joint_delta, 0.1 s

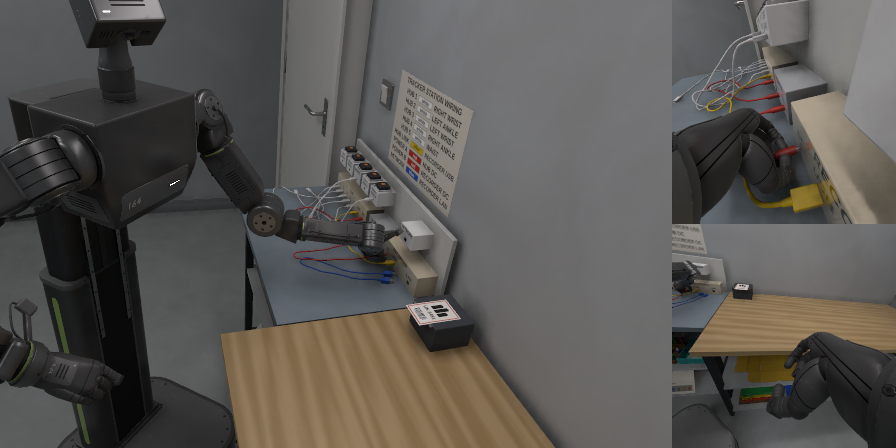R joints -53 41 45 131 95 -64 -9, 270 -318 180, -13 51 -85, 97 26 0, 14, tips 14 20 90, 14 58 91, 6 36 62, -8 34 55, -18 33 50. L joints 25 11 23 59 -47 -78 130, 482 545 12, 36 39 -85, 74 -67 1, 0, tips 13 -29 90, 16 -46 92, 6 -38 53, -9 -36 47, -19 -35 43. Torso joints 781. Base. Camera 802 -715 843, -31 81 -49, 91 41 10

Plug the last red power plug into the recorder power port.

R501501499500499501501500t500500500i500500500m500500499r500500499l500500500 L507503499489498503504499t504481488i504518487m500500500r500500501l500500501 B500500500
